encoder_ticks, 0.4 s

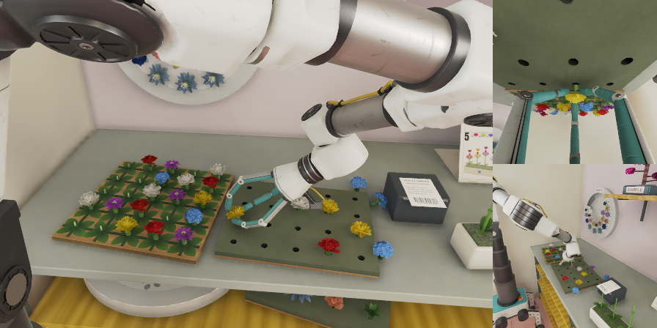R joints 53 68 -88 95 131 -39 -153, 457 -247 43, 12 74 -67, -82 45 35, 24, tips 0 -20 199, 15 8 199, -16 9 199. Torso joints 459. Base. Camera -250 -329 604, 85 7 -52, 9 -100 1
2647,2822,1041,3133,3542,1602,312,24,0,-20,199,15,8,199,-16,9,199,459,0,0,2048

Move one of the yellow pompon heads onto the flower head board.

2518,2790,1185,3011,3680,1498,138,20,0,-19,199,13,8,199,-13,8,199,460,0,0,2048
